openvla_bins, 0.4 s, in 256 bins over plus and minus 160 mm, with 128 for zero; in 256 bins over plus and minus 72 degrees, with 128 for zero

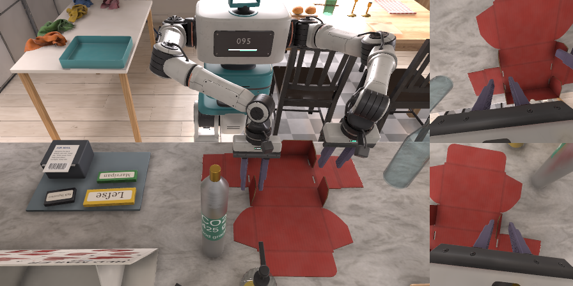R 112 128 887, -2 84 54, -100 -2 -1, 42. L 341 58 865, -2 55 83, -100 -2 0, 42. Base. Camera 776, 2 -71 -70

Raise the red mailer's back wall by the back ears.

127 132 132 128 127 128 0 128 128 128 128 128 128 83 128 128 128
